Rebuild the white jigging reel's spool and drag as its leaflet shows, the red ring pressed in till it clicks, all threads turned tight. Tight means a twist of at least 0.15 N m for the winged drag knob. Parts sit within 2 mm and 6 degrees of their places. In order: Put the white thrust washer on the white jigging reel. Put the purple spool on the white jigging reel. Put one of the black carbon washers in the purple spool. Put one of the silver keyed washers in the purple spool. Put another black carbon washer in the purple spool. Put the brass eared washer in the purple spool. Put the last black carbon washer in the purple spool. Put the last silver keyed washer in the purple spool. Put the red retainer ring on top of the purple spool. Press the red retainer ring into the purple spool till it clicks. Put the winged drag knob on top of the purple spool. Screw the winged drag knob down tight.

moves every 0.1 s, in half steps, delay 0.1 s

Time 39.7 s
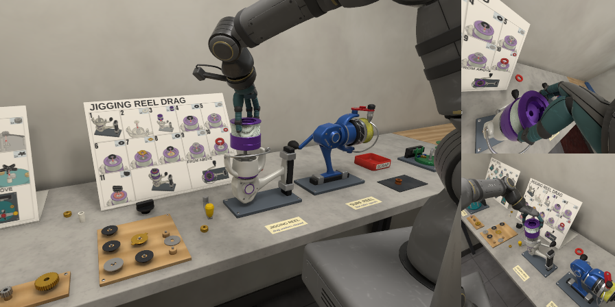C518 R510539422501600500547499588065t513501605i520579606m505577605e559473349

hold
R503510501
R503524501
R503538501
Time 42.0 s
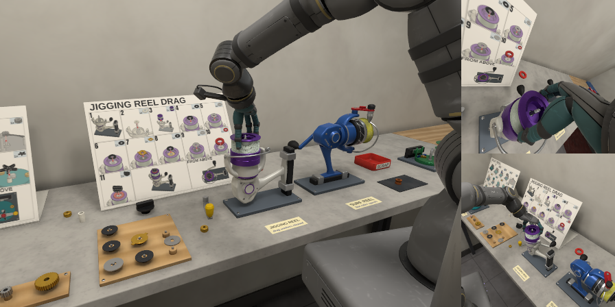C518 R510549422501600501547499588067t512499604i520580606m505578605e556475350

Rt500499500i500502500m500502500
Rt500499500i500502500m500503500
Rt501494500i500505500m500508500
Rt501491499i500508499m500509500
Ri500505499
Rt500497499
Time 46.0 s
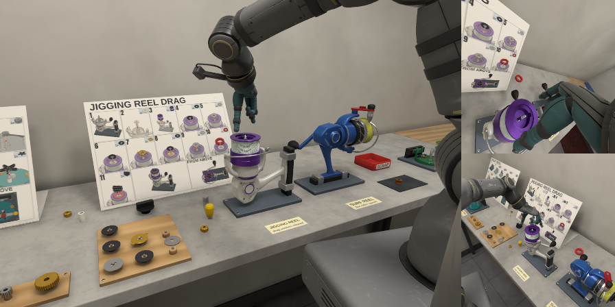C518 R510538422501600501547499588058t513490603i513586605m506536563e559473349

R464482462500472500500t500513488i500489488
R442498437500466500500t500510488i500491489
R424518418500462500500t500507495i500496497
R419534411500462500500t500510499i501490498m500500498
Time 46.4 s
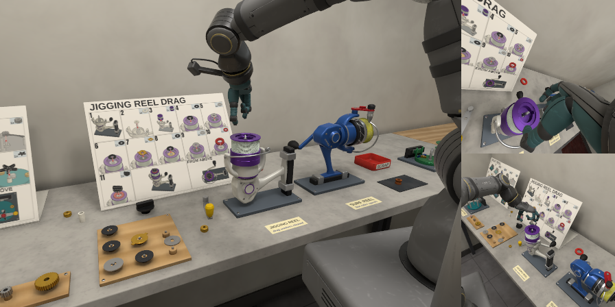C518 R505536417501600501535499594032t513508594i513570594m505536563e561472346

R420548413498460501500t500501498i500499498m500501500
R424562418498460501500t500501498i500500498
R427572421498460501500t500499498i500501499m500500501
R428576423498460501500
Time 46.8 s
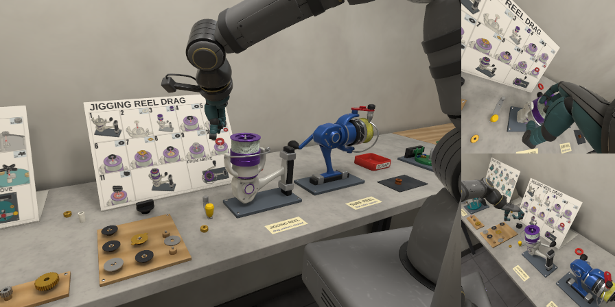C518 R491543402501600501513499599026t513513591i513566592m505537562e558472344

R430578424498460501500
R430578424499460503500
R431578426499460503500
R430578424499460503500
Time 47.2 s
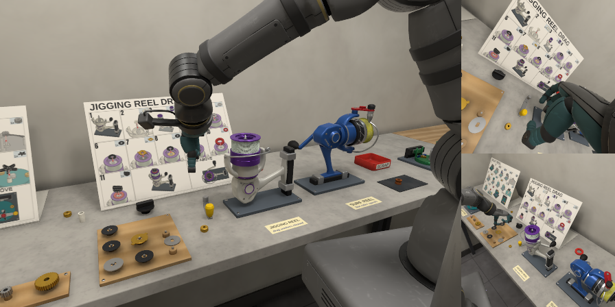C518 R479556389501600501490499600025t513513591i513565591m505537563e552475343

R431578426500460500500
R431578426500460500500
R435578431498460501500
R445576440498462501500
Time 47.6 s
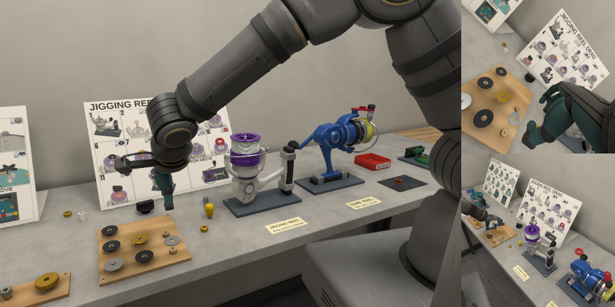C518 R467569376501600501467500594025t513513591i513565591m505537563e543480341

R459568454499460503500
R473560470499462503500
R485544484499468503500
R496532495498476501500
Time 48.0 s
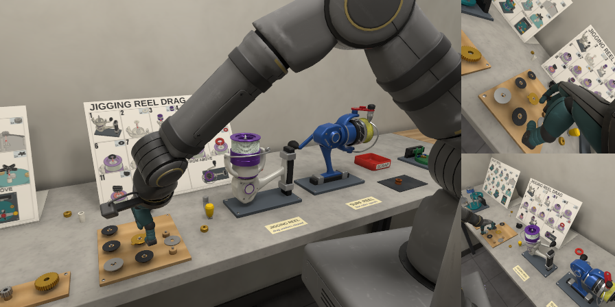C518 R459581367500600500447500585025t513513591i513565591m505537563e537486340

R500516500
R503506501500494500500
R501500502
hold
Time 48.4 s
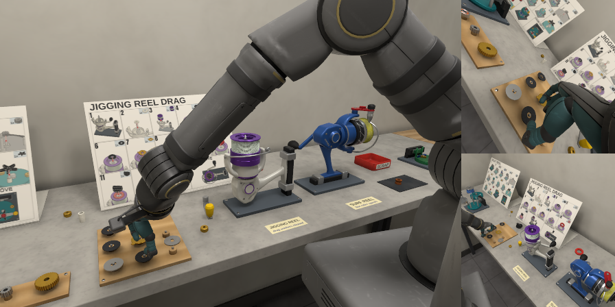C518 R458585366500600500438500579025t513513591i513565591m505537563e536487340

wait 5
R501498504
hold
hold
hold
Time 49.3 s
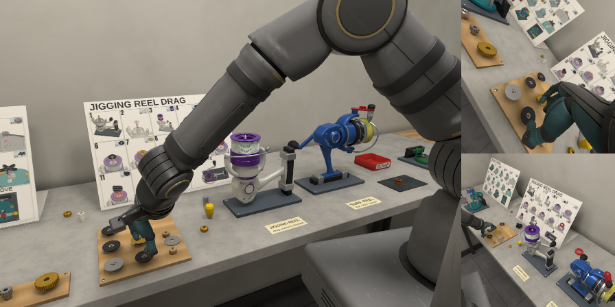C518 R458585367500600500438500579025t513513591i513565591m505537563e536487340

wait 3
R501510502
R501522502
R501530504
R501530504
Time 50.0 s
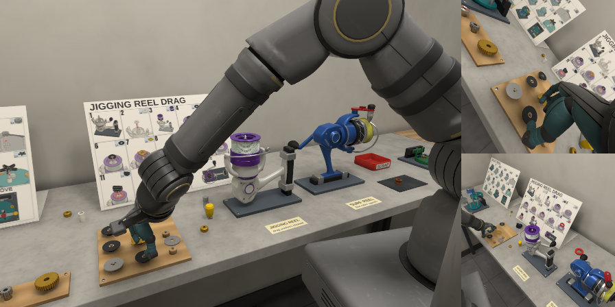C518 R458588367500600500438500579025t513513591i513565591m505537563e535488340

R501524504
R501516502
hold
hold
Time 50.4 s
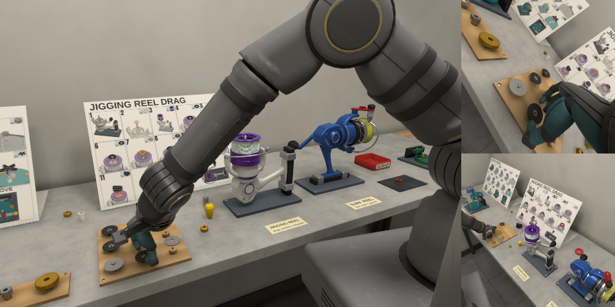C518 R458592367500600500438500579025t513513591i513565591m505537563e533490340

hold
R503500501
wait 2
Rt501505500i501495500
hold
Ri500495500
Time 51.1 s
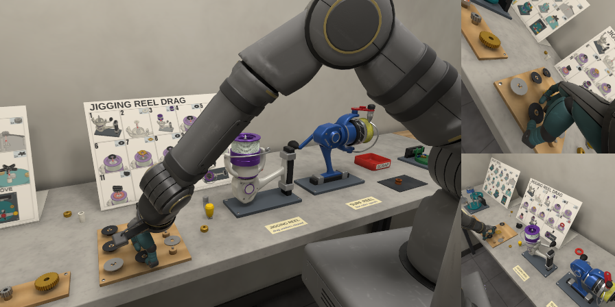C518 R458592367500600500438500579023t513514591i514564592m505537563e532491339

Rt500502500i500495500
Ri500495500
Rt499498499i500499499
R501500502t500500499i500499499m500500497
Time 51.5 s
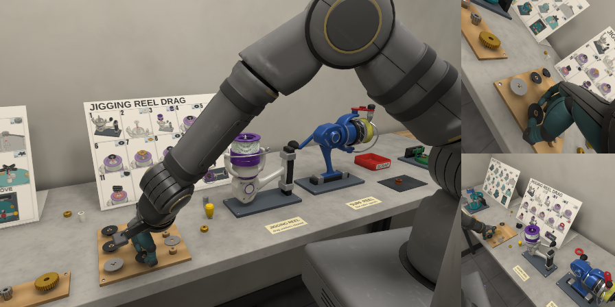C518 R458592367500600500438500578018t514517591i514558592m505537563e532491339

Rt500501499
Rt500503500i500497500
Rm500500497
hold
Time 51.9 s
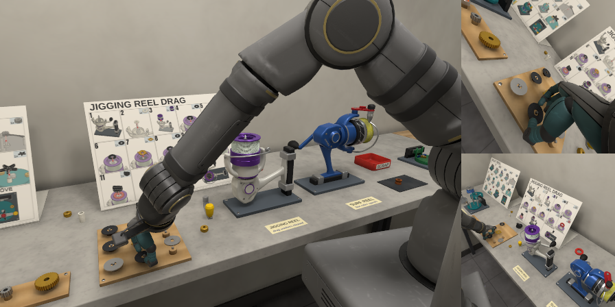C518 R458592367500600500438500578017t514517590i514558591m505537560e532491339

hold
Rm500500499
Rm500500499
R501500502
R503490501
R503478503
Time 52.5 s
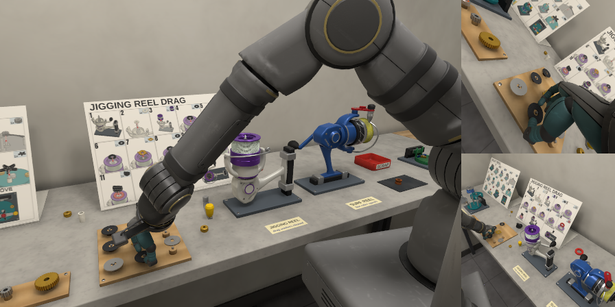C518 R458592367500600500438500578017t514518591i514558592m505537557e532491339

R510456509500502500500
R518438519500506500500
R536422538500510500500
R551412555500512500500
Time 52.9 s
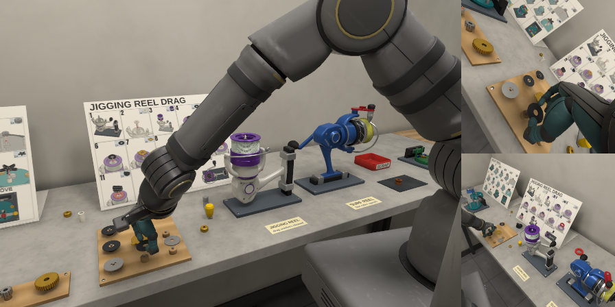C518 R459584369500600500439500580017t514518591i514558592m505537557e536487340

R566408571500512500500
R575406578500512500500
R579408583500514500500
R580408585500514500500
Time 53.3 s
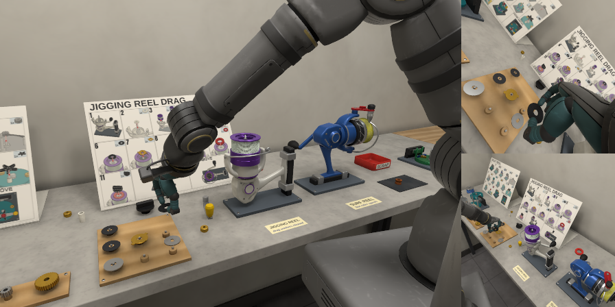C518 R470569380500600500445500584017t514518591i514558592m505537557e547478343

R580408585499514498500
R580408585499514498500
R582408584499514498500
R582412584500514500500
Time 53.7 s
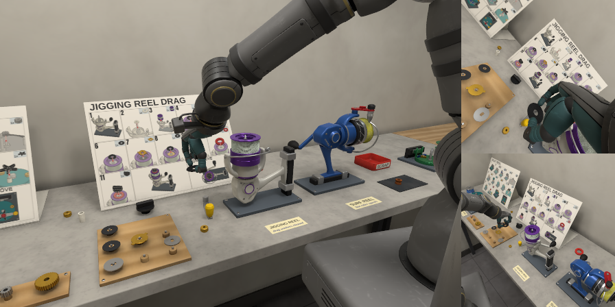C518 R481556392500600500451500587017t514518591i514558592m505537557e560472344

R586424589500512500500
R590440594500512500500
R590460596500512500500
R586478591500514500500
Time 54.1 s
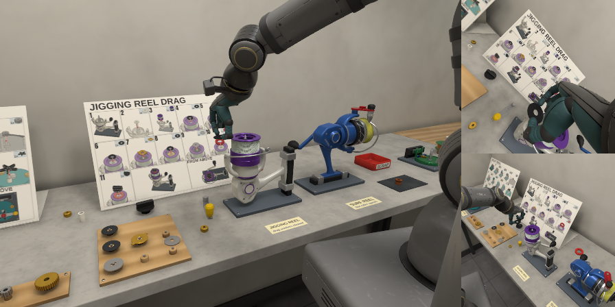C518 R497542409500600500459500591017t514518591i514558592m505537557e570469343

R571498574500514500500i501496498
R553514555499514498500
R532522533499510498500
R515522518502508499500
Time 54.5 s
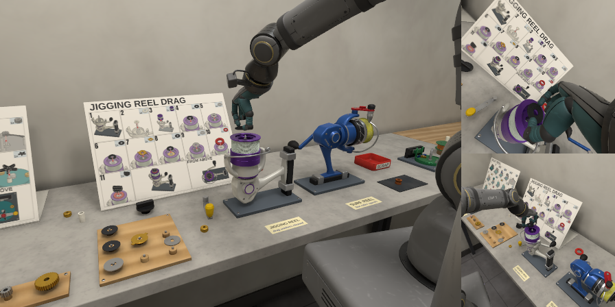C518 R508542421500600499466501594017t514518591i514558592m505537557e572469344

hold
hold
R503502501
hold
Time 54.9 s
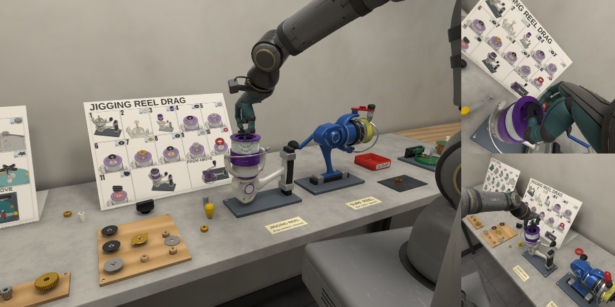C518 R509544422500600500468500595017t514518591i514558592m505537557e571469345

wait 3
R501502502
R503506503
R503510503
R505512502
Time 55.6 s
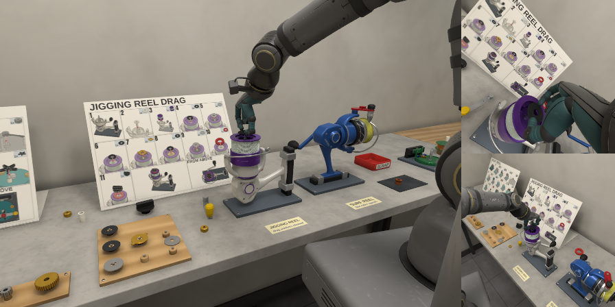C518 R509544422500600500468500595017t514518591i514558592m505537557e571469346

R503512501
R503510501
hold
R501504502
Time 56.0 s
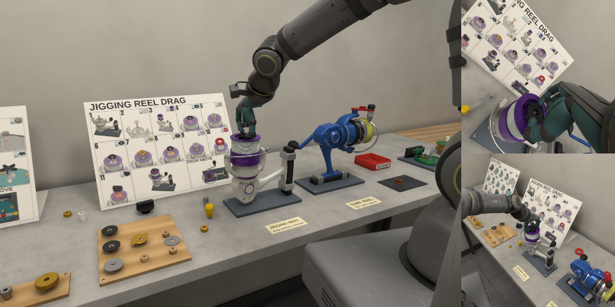C518 R510546422500600500468500595017t514518591i514558592m505537557e571469346

hold
hold
hold
Ri500497499
Rt500501500i500499500
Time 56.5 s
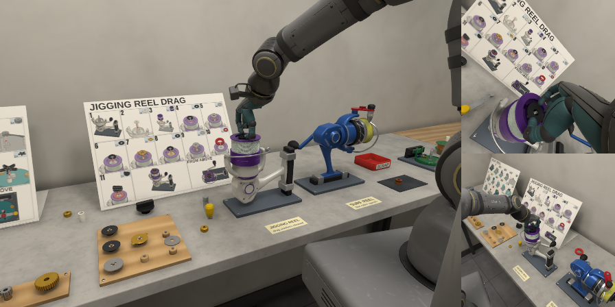C518 R510547422500600500468500595017t514518591i514558592m505537557e571469346

R503498501t500499500i500501500
Rt500498500
Rt500497500i500502500
Rt500498500i500504500m500500502
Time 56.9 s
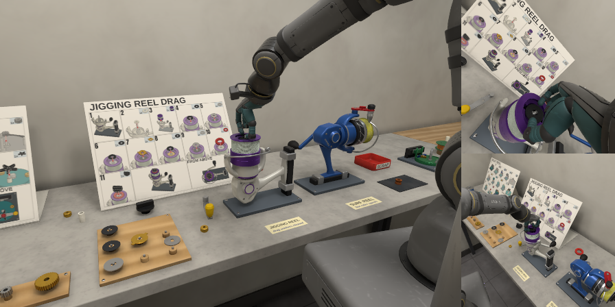C518 R510547422500600500468500595018t514517591i514559592m505537557e571469346

Rm500500504
Rt500501500m500500504
Ri499501500m500500503
Rm500500502
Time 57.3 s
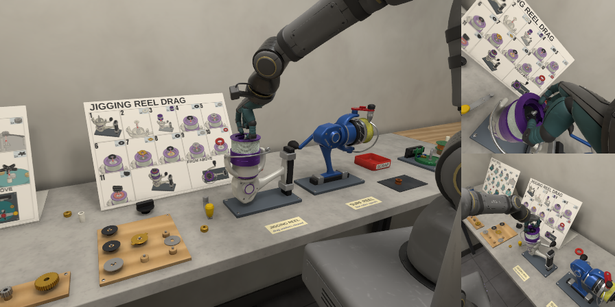C518 R510547422500600500468500595021t514516591i514562592m505537560e571469346

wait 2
R500496500t500499500
R499482498500506500500t500497500i500502500
R493466494500512500500
R470454471500518500500
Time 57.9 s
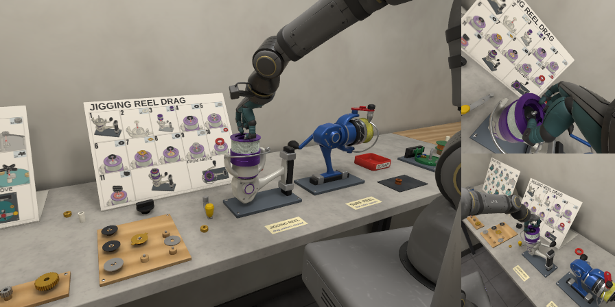C518 R510547422500600500469500595021t514516591i513563592m505537562e571469346

R443454447500522500500
R419470424500524500500
R410492415500526500500
R412526416500526500500
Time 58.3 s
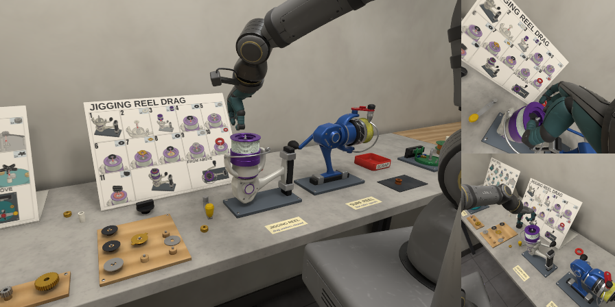C518 R502539415500600500480500598024t514514591i513565592m505537562e570469344

R418552420500524500500
R426578430500524500500
R435594437498524501500
R440604444498526501500
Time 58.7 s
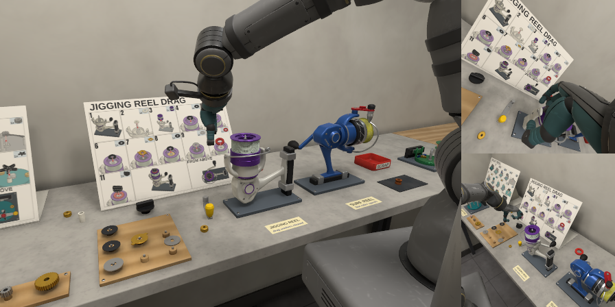C518 R488546401501600500495500600024t514514591i513565592m505537562e559472345

R443608445500526500500
R445608446500526500500
R446608448501524502500
R452604452501524502500
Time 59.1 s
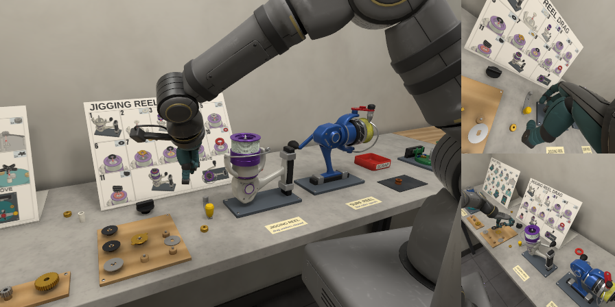C518 R477564392501600500510500600024t514514591i513565592m505537562e544481347

R459600460501524502500
R471586470500526500500
R482570481498524501500
R492548490498520501500
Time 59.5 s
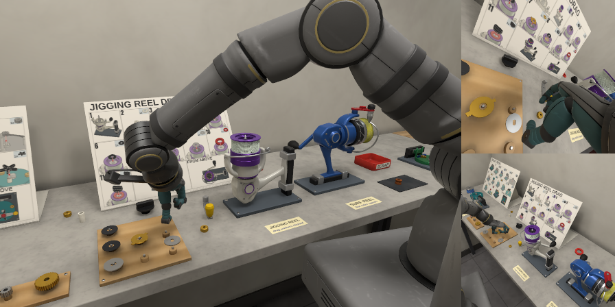C518 R470579385501600500522500597024t514514591i513565592m505537562e532493346

R497530497499514503500
R501516502
R501506502
hold
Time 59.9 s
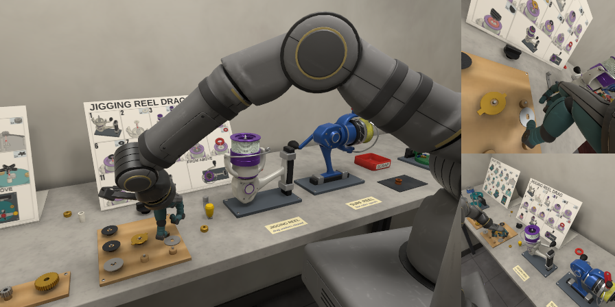C518 R469588383500600500533500594024t514514591i513565592m505537562e528498346

R503498501500500500500
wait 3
R500510500
R502520499
R502528499
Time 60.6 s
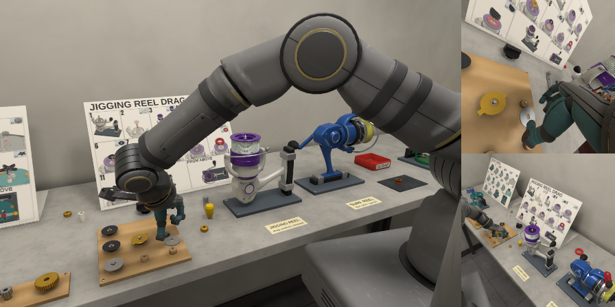C518 R469588383500600500534500594024t514514591i513565592m505537562e528499346

R502526499
R500520500
R500514500
hold
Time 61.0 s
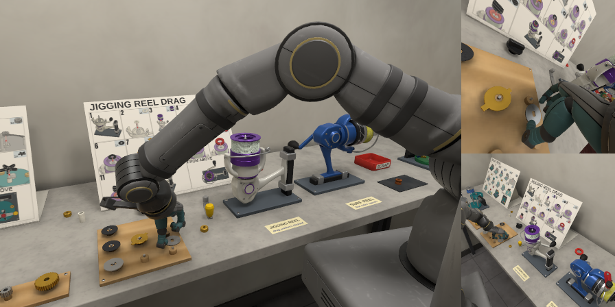C518 R469592383500600500534500594024t514514591i513565592m505537562e526501346

R503502501
hold
hold
hold
hold
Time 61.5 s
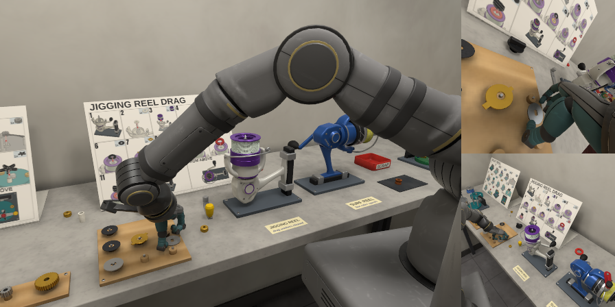C518 R469594383500600500534500594024t514514591i513565592m505537562e526501346

R501500502
hold
R501502502
R503502501
R502504499i500501500
hold
R502502499
Rt499500500
Ri499501500
Rt499499499
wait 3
Rt501501501i500498501
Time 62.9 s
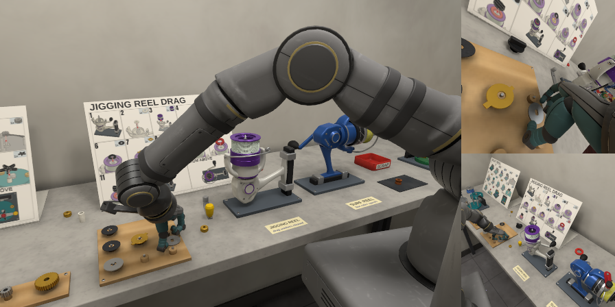C518 R469594383500600500534500594025t513513590i513565591m505537562e526502345

Rt501503501i501496501
hold
Rt500503500i500495500
R501500502t500503500i500495500
hold
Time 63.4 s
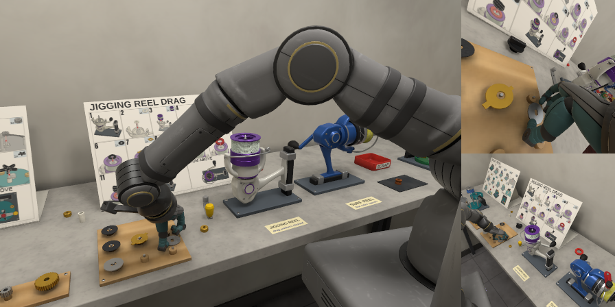C518 R469594383500600500534500594020t513516591i514561591m505537562e526502345

R501500502t501503500i501495501
Rt500499499i500499500
Rt500501499i500497499m500500498
Rt500502499i500498499m500500497
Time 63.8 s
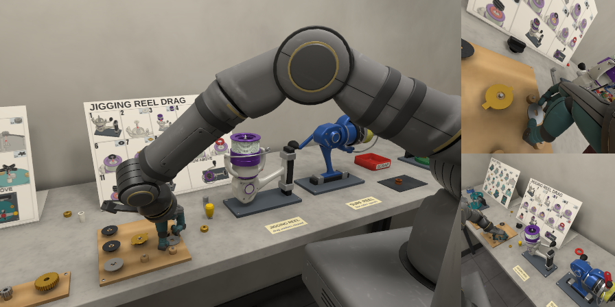C518 R469594383500600500534500594018t514516591i514558592m505537562e526502346

Rt500503499i500497499
Rm500500497
R503502501
Rm500500498
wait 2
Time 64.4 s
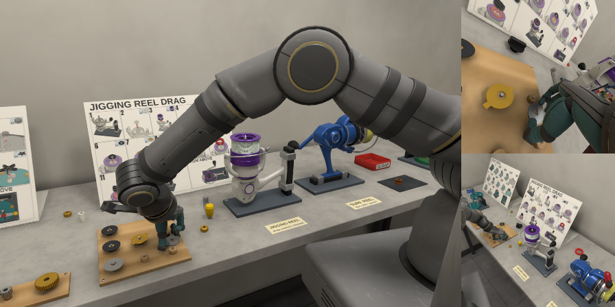C518 R469594383500600500534500594018t514517591i514559591m505537557e526502346

R503492501
R503484501500498500500
R504468500500490500500
R509454501500478500500
R516434509500466500500
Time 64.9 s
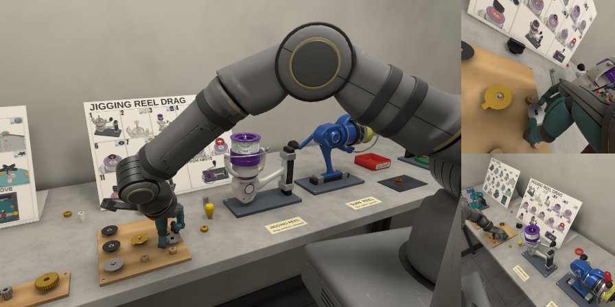C518 R469592383500600500532500595018t514517591i514559592m505537557e527500345

R524420517500458500500
R532412526500452500500
R537412535500452500500
R542412542500452500500
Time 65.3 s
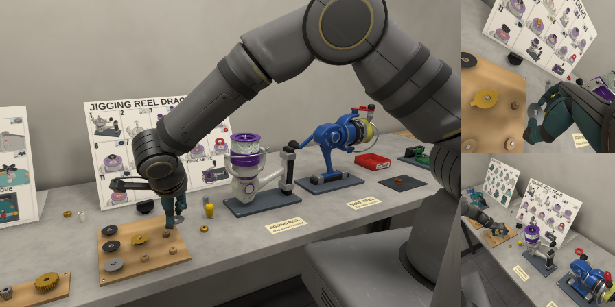C518 R471582384500600500514500599018t514517591i514559592m505537557e535488345

R545414545500452500500
R545414545500452500500
R545416545500450500500
R546416547500452500500
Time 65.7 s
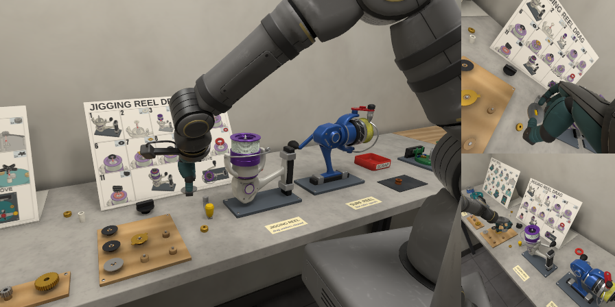C518 R478567391500600500486500599018t514517591i514559592m505537557e550477346

R546416549500452500500
R548418548499452498500
R550420552499450498500
R556430556500450500500
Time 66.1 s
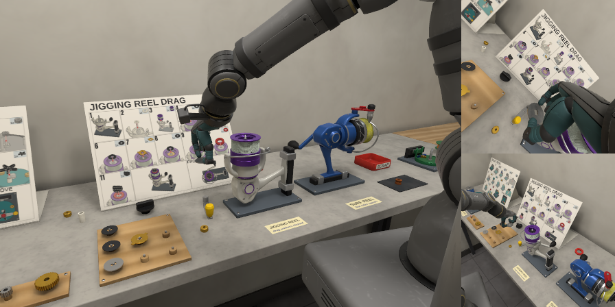C518 R486552399500600500456500590018t514517591i514559592m505537557e564471345

R562444562500450500500
R571460567502450499500
R574474570502450499500
R571486569501450502500
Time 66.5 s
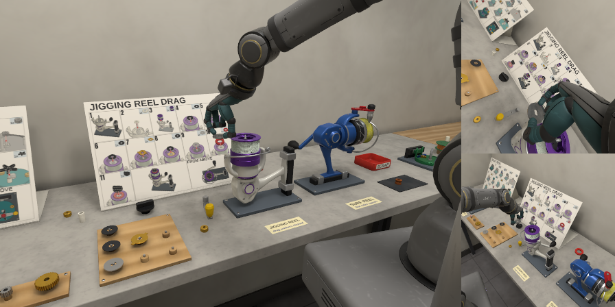C518 R496542409501600499432501574018t514517591i514559592m505537557e572469344

R565496563501450502500
R549508550501450502500
R535518536501450502500
R520520520501460502500
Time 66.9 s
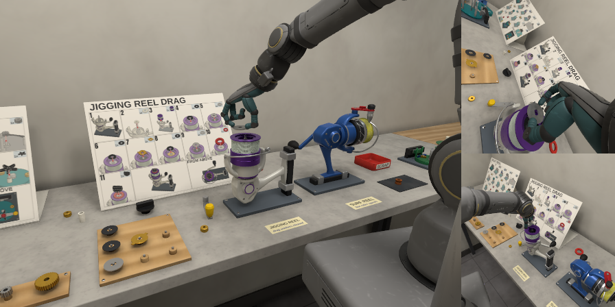C518 R507541419500600500415501552018t514517591i514559592m505537557e574469348

R511518511501470502500
R503512503
R501506502500492500500
hold
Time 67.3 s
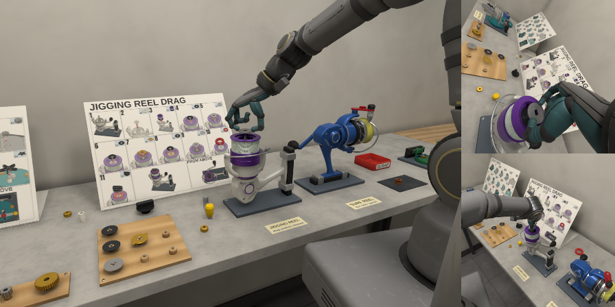C518 R510544422499600500406499535018t514517591i514559592m505537557e574470353

hold
hold
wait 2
R503502501496498501500
R503504501493496505500
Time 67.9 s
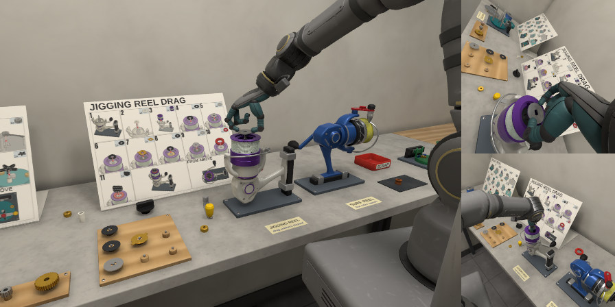C518 R509544422500600500406500533018t514517591i514559592m505537557e574470353

R503508501491494505500
R503510503491494505500
R503512501
R503510501
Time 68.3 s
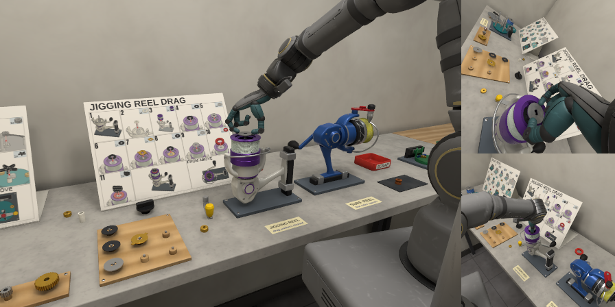C518 R510545422497600496405499531018t514517591i514559592m505537557e573471355

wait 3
R501500502
hold
hold
Rt499501500i500498499
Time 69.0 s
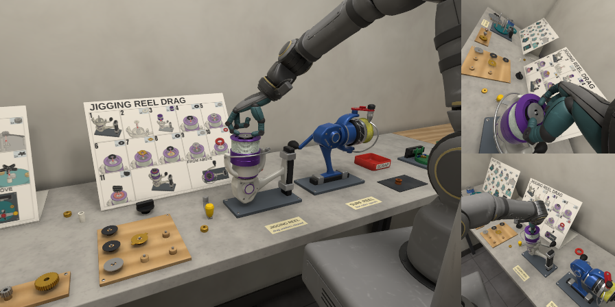C518 R510547422497600495405499530018t514517591i514559592m505537557e573471356

Rt501500500i500499500
Rt500499500i500501500
Rt500498500i500502500
Ri500503500
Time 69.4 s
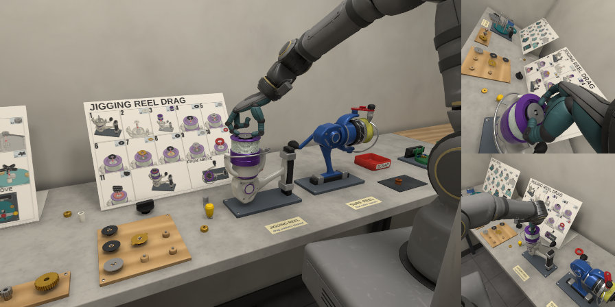C518 R510547422497600495405499530018t514517591i514559592m505537557e573471356

Rm500500503
Rt500501500m500500504
Rt500501500m500500504
Rm500500503
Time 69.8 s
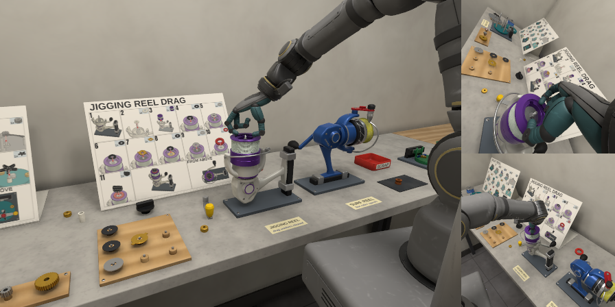C518 R510547422497600495405499530021t514516591i514562592m505536558e573471356

hold
hold
R497482499500502500500t499497500i499503500
R490464495
R456452480502504499500
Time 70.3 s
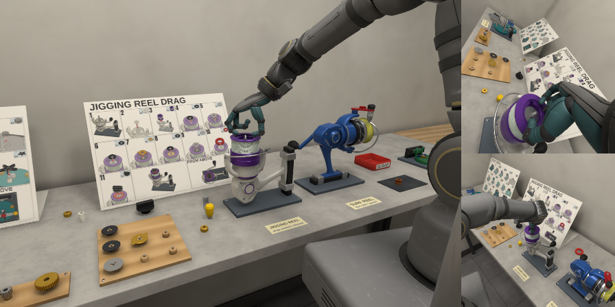C518 R510546422497600494405499530021t514516591i514563592m505536562e573471356

R421454466502504499500
R390474454502506499500
R377500448502506499500
R377530448502506499500
